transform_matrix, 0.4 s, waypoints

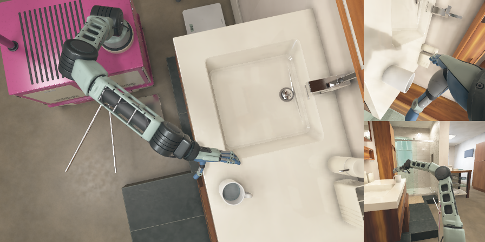R 573 -825 1178, 16 -87 -46, 98 19 -1, 81, tips 13 -31 89, 18 110 89, 3 111 90, -11 111 87, -25 104 72. Camera 481 -710 2118, 2 8 -100, 98 -22 0
matrix: -0.094 0.982 0.163 0.573 0.455 0.188 -0.870 -0.825 -0.886 -0.007 -0.465 1.178; gripper: 0.081; thumb: 0.013 -0.031 0.089; index: 0.018 0.110 0.089; middle: 0.003 0.111 0.090; ring: -0.011 0.111 0.087; little: -0.025 0.104 0.072

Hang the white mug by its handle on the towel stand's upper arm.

matrix: -0.092 0.983 0.160 0.576 0.454 0.184 -0.872 -0.836 -0.886 -0.007 -0.463 1.158; index: 0.018 0.110 0.090; middle: 0.003 0.111 0.091; ring: -0.011 0.111 0.088; little: -0.026 0.105 0.069
